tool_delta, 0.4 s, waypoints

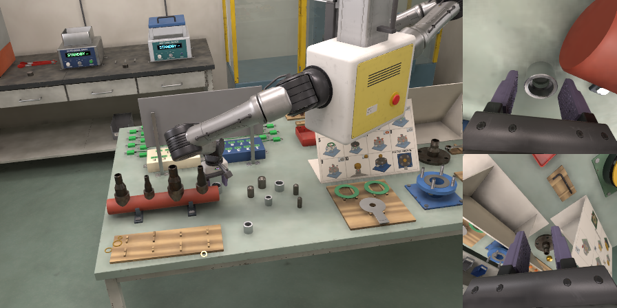R 514 706 1839, 0 100 0, 35 0 94, 34. L -119 1006 1522, 0 100 0, -92 0 -39, 61. Base. Camera 1045, -3 50 87, 100 6 0

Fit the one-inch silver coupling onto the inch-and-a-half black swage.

R500500500500500500500 L501501520500500500500 B500500500
